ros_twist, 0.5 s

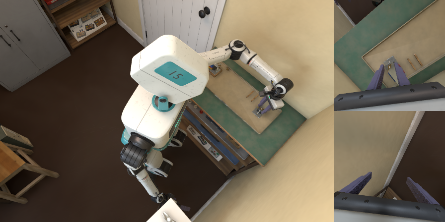R 344 -300 412, 62 14 -77, -78 11 -61, 128. L 533 369 889, 0 0 -100, -65 76 0, 38. Base. Camera 257 -356 2038, -18 37 -91, 90 44 0

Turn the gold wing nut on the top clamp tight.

right_twist: {linear: {x: 0.000, y: 0.000, z: 0.000}, angular: {x: 0.00, y: 0.00, z: 0.00}}
right_gripper: {position: 0.128}
left_twist: {linear: {x: -0.001, y: 0.000, z: -0.001}, angular: {x: 0.00, y: 0.00, z: 1.95}}
left_gripper: {position: 0.038}
cmd_vel: {linear: {x: 0.000, y: 0.000}, angular: {z: 0.000}}
